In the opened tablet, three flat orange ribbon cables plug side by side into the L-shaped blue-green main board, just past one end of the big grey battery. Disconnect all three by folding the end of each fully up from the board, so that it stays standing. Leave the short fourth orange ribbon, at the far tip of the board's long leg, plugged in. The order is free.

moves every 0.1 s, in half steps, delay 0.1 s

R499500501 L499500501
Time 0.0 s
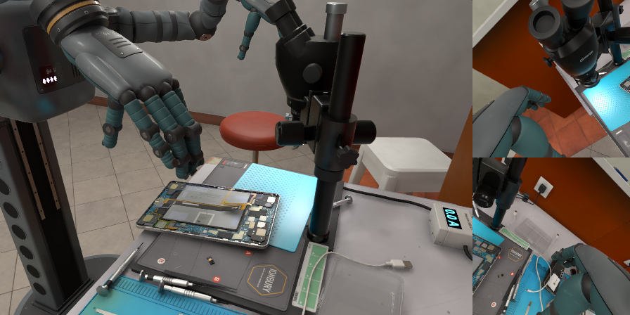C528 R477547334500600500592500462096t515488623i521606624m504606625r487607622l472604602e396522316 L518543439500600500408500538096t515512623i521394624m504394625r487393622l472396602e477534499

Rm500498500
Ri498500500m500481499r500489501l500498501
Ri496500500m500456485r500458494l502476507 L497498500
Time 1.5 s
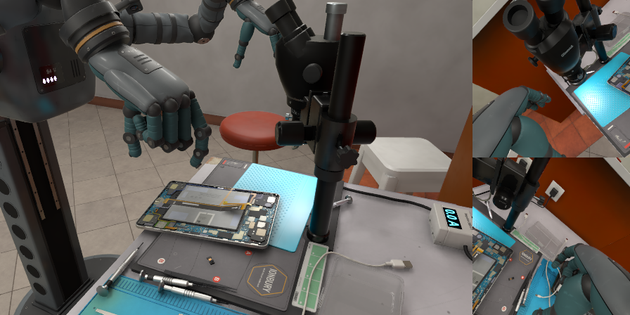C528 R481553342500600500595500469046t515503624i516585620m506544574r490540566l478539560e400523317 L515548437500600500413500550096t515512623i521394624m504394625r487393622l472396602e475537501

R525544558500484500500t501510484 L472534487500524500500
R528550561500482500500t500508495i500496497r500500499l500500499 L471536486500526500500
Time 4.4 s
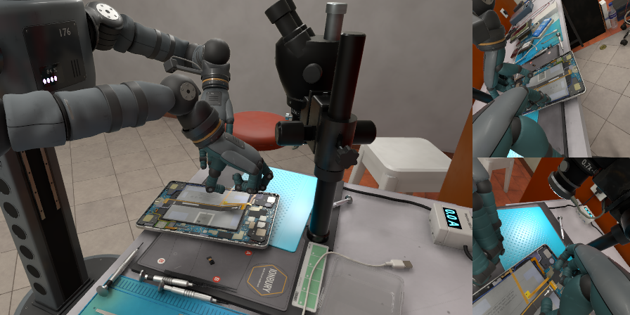C528 R504593377497600498599503509030t516516607i516578607m506544574r490540566l479539560e428540333 L487590415500600500499500600096t515512623i521394624m504394625r487393622l472396602e470557500

Lt507496501i500497499m500499500
Lt537474501i501491496m500491499r500496499
Lt558443487i503475486m500478495r499487495l497496497
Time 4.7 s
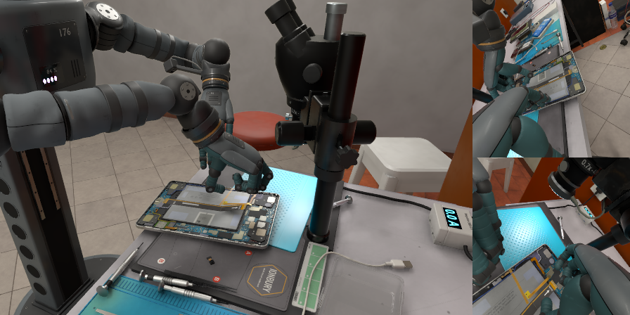C528 R504593377497600498599503509030t516516607i516578607m506544574r490540566l479539560e428540333 L487590415500600500499500600096t520509624i521393624m504393625r487393622l472396602e470557500

Lt549418467i505470479m500461483r497472485l494491493
Lt509413453i505473478m500465479r496470480l490484486
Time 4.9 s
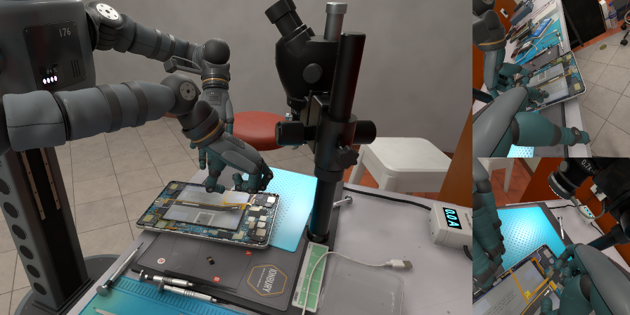C528 R504593377497600498599503509030t516516607i516578607m506544574r490540566l479539560e428540333 L487590415500600500499500600082t566474619i523378616m504377623r487384618l470394602e470557500

Lt485440464i503484485r496479484l491484485
Lt480469481i501492491m500491491r498490491l494489489
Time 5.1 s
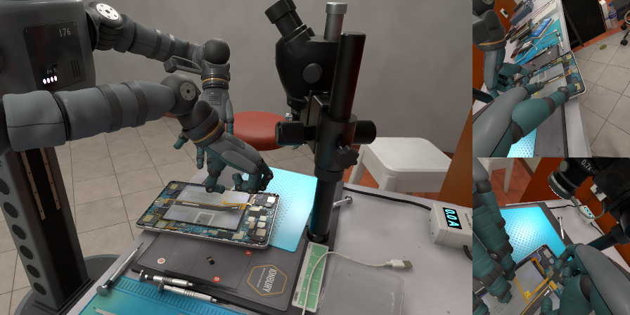C528 R504593377497600498599503509030t516516607i516578607m506544574r490540566l479539560e428540333 L487590415500600500499500600044t574416587i526363605m504352607r484362605l465385595e470557500

Lt487488492i500496495r499495495l497495494
Lt493495498i500498497l499497496
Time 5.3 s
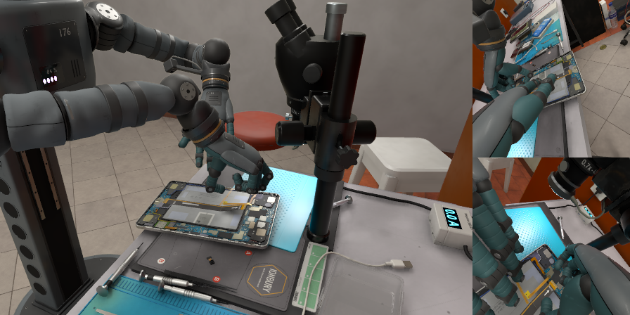C528 R504593377497600498599503509030t516516607i516578607m506544574r490540566l479539560e428540333 L487590415500600500499500600032t561399576i527358599m504347602r483357599l461379588e470557500

L497512497l499498497
L496530493500502500500
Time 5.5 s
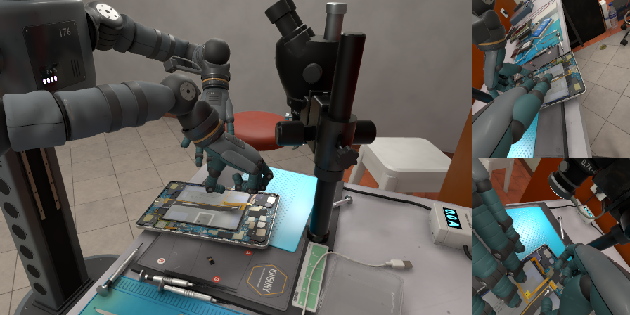C528 R504593377497600498599503509030t516516607i516578607m506544574r490540566l479539560e428540333 L487590415500600500499500600030t557396574i527357597m504346602r483355598l461379587e470557500

L495544491
L498548491
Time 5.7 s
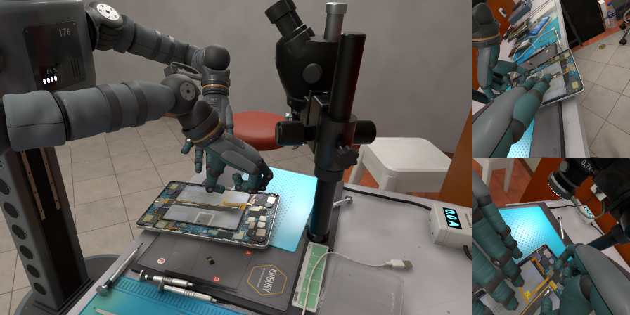C528 R504593377497600498599503509030t516516607i516578607m506544574r490540566l479539560e428540333 L487594414500600500500500600030t556396575i527356597m504346602r482355597l460379587e470558500

R498508504 L497542494
R501520510 L497534497
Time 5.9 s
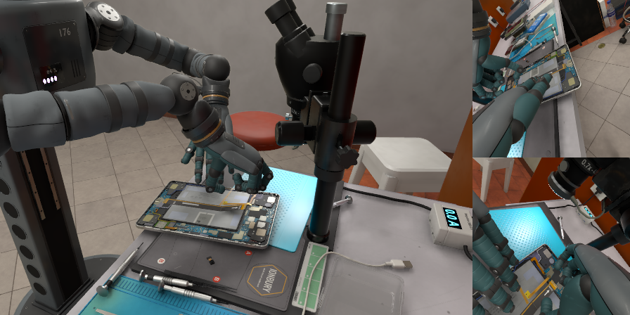C528 R504593377497600498600503509030t516516607i516578607m506544574r490540566l479539560e428540333 L487600413500600500500500600030t556396575i527356597m504346602r482355597l460379588e469561499

R504532510 L499528501
R503536506499502499500 L498526504
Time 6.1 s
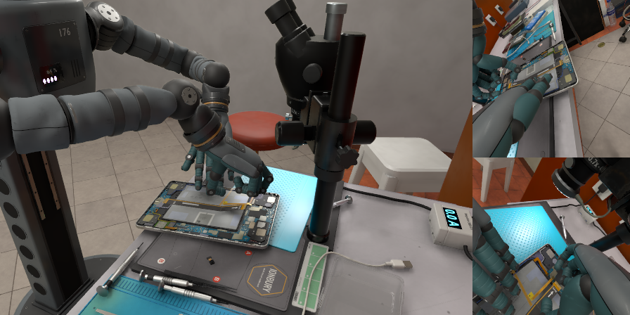C528 R504596378497600498599503510030t516516607i516578607m506544574r490540566l479539560e429541333 L487603413500600500500500600030t556396575i527356597m504346602r482355597l460379588e468562499

R500528503 L498530507
R499518501 L497538511m500502502
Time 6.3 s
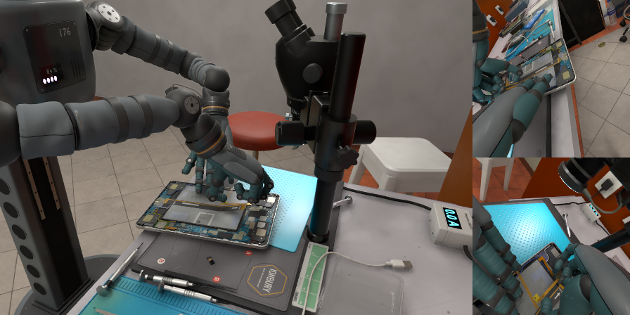C528 R505600379497600497600503509030t516516607i516578607m506544574r490540566l479539560e430543335 L487605413501600499500501600031t556396575i527356597m504343598r482354597l460379588e468563500

R499510499 L497536511m500505506r500501501
L497528508i500502503m500506507r500504504
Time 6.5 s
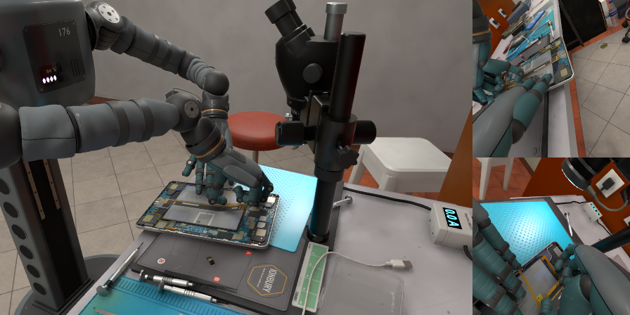C528 R505601379498600497600503509030t516516607i516578607m506544574r490540566l479539560e430544335 L487608414502600495500505600034t556396575i527354594m504340594r482351593l460379588e466564501

Lm501506508r500505506
Li500504505m501507509r500505506
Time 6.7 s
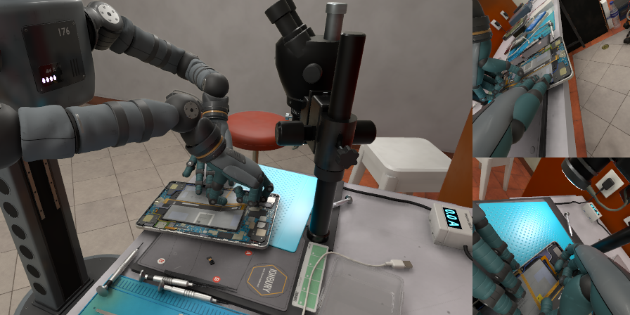C528 R505601379498600497600502509030t516516607i516578607m506544574r490540566l479539560e430545335 L487608414502600494500506600034t556396575i527353593m504340593r482351592l460379588e465564502

Ri500501501 Li500505506m500508511r500507508
R494502500 Li500506506m500510512r500507509
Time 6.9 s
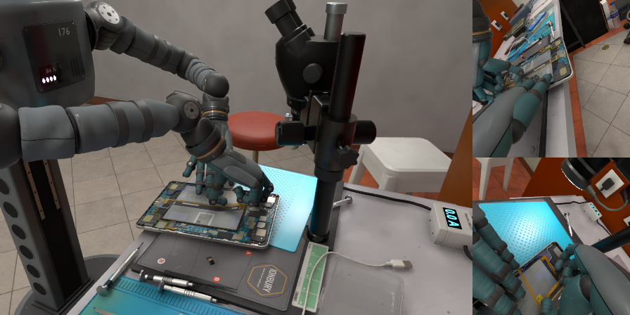C528 R505601379498600497600502509029t516516607i516578607m506544574r490540566l479539560e430545335 L487608414502600493500507600034t556396575i527353593m505340593r483351592l460379588e465564502

R489502499 Li500506507m500510513r499508509
R486504499i500501502 Lm500510512r499506507
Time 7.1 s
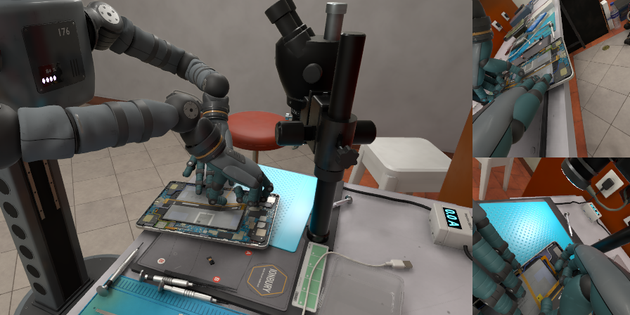C528 R504601379498600497600502509030t516516607i516579607m506544574r490540566l479539560e430545335 L487608413502600493500507600033t556396575i527355594m505341595r483352594l460379588e465564502

R484504501 Lm500511513r499508509
R487502501i500499501 Li499506506m500512514r499507508
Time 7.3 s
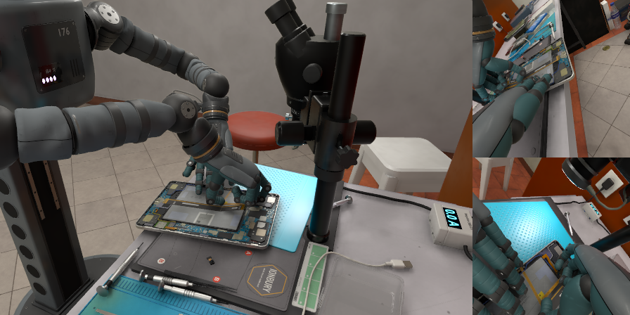C528 R503601379498600498600502509031t516516607i516580608m506544574r490540566l479539560e429545334 L487608413502600493500507600033t556396575i527355595m505342596r483353594l460379587e465564502

R490502501 Li499506506m500513515r499507508
Ri500496500 Li499506506m500514515r499508509
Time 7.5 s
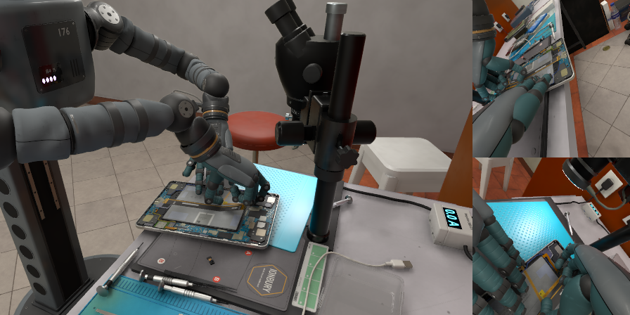C528 R503601379498600497600502509032t516516607i515582608m506544574r490540566l479539560e429545334 L487608413502600492500508600032t556396575i527356596m505342597r483353595l460379587e465564502

R493500501i501495500 Li499506507m500515516r499508509
R493496501i501494499 Li499505506m500516516
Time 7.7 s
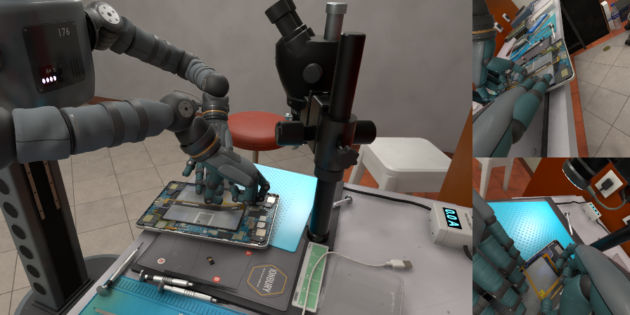C528 R503601379498600497600502508032t516516607i515582609m506544574r490540566l479539560e429545334 L487608413502600492500508600031t556396575i527357596m505343598r483354596l460379587e465564502

R496492501 Li499506506m500517517r499508508
R499486501i501493498 Li499505505
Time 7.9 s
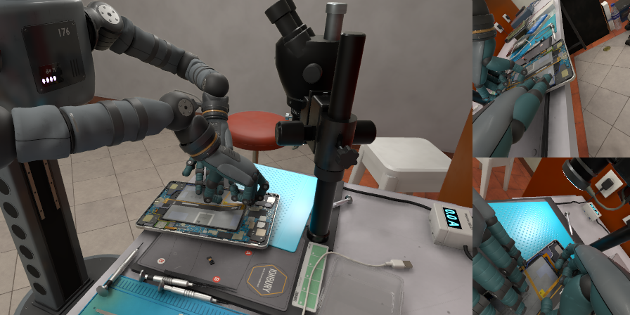C528 R502600380498600497600502508031t516516607i515582609m506544574r490540566l479539560e429544334 L487607413502600492501508600030t556396575i527357597m505344599r483355597l460379587e465564502

R501482504 Lm500517517
R506484503i501494498 L496528514m500517517
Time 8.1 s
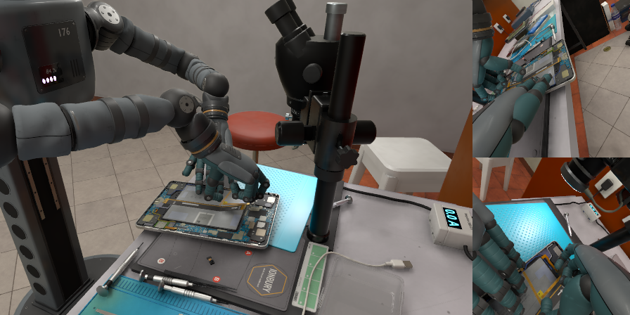C528 R503599380498600497600503508031t516516607i516580608m506544574r490540566l479539560e429544334 L487607413502600491501509600030t556396575i527358598m504345599r483356598l460379587e465564502

R510488502i501494498 Lm500518517
R513490499
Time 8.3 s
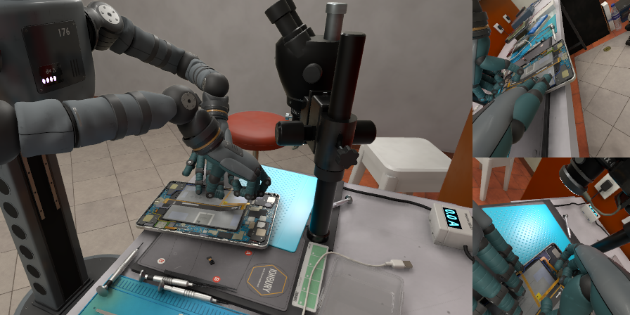C528 R504598380497600497600503508029t516516607i516578608m506544574r490540566l479539560e430543335 L487607413502600491501509600030t556396575i527358598m504345600r482356598l460378587e465564502

R514492498
R513498494 Li499503504m500519517r499506506
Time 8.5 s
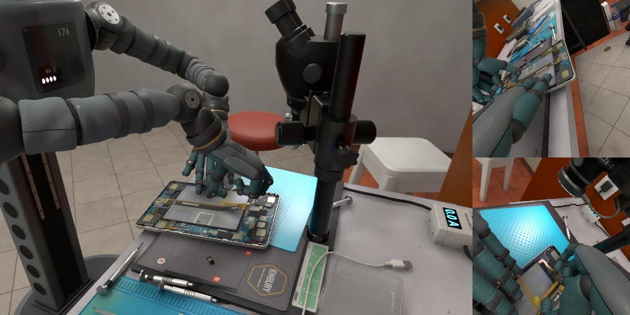C528 R505597380497600497600503509028t516516607i517574607m506544574r490540566l479539560e430543335 L487607413502600491501509600030t556396575i527358598m504345600r482356598l460378587e465564502

R506510492501498499500i500503501
R499516493i499504501 Li499502503m500520518r499505506
